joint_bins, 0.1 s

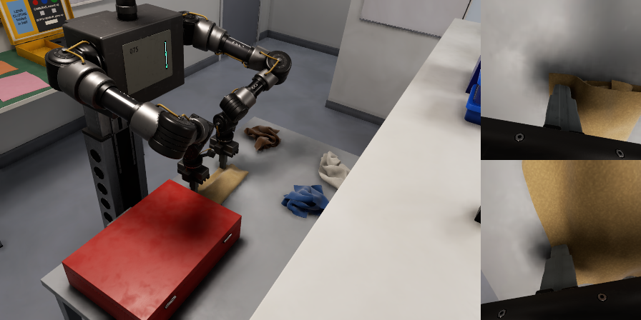R joints 80 1 -120 110 -62 -21 108, 347 -37 14, 1 4 -100, 100 -1 1, 0. L joints 78 20 -120 121 -64 -27 97, 342 153 14, 0 -3 -100, 100 -1 0, 0. Torso joints 795. Base. Camera 1002 -835 941, -40 69 -60, 83 55 7

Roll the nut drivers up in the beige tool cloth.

127 127 128 131 127 126 132 0 127 127 128 130 127 126 131 0 128 128 128 128
